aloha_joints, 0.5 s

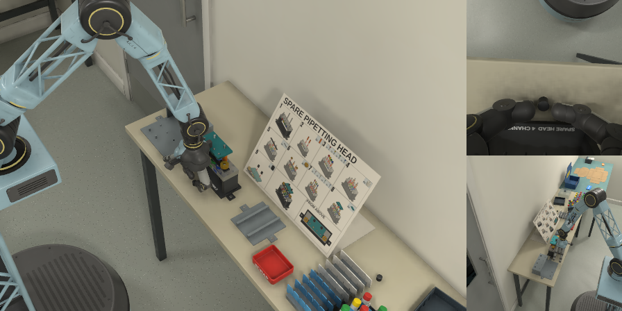R joints 30 40 8 122 -10 20 -106, 557 -206 16, 0 3 -100, -2 100 3, 19, tips 0 -23 158, 30 124 158, 0 19 160, -30 125 157. Torso joints 519. Base. Camera -86 -1351 1509, 39 57 -72, 82 -57 0
[0.527, 0.698, 0.139, 2.123, -0.170, 0.341, -1.848, 0.13, 0.000, -0.023, 0.158, 0.030, 0.124, 0.158, 0.000, 0.019, 0.160, -0.030, 0.125, 0.157, 0.519, 0.000, 0.000, 0.000]

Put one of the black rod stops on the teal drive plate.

[0.523, 0.718, 0.133, 2.119, -0.175, 0.324, -1.844, 0.12, 0.000, -0.021, 0.158, 0.030, 0.125, 0.157, 0.000, 0.019, 0.160, -0.030, 0.125, 0.157, 0.519, 0.000, 0.000, 0.000]
